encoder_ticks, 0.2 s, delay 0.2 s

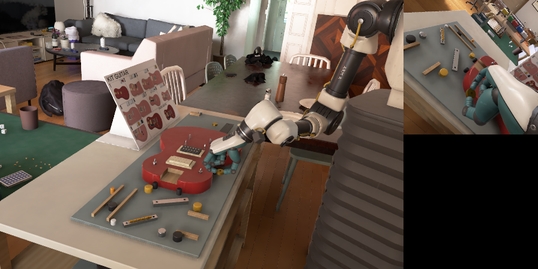R joints -8 12 108 -19 -78 55, 376 -363 90, 0 0 -100, 63 -77 0, 8, tips 18 31 106, 18 63 108, 6 45 63, -10 42 57, -22 42 52. Torso joints 444. Base. Camera 1085 203 604, -67 -62 -40, -70 71 9
1961,2181,3278,1837,1162,2674,8,18,31,106,18,63,108,6,45,63,-10,42,57,-22,42,52,444,0,0,2048

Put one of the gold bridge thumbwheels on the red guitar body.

1868,2245,3344,1876,1168,2727,0,18,33,105,19,58,106,6,45,63,-11,42,56,-21,41,52,444,0,0,2048
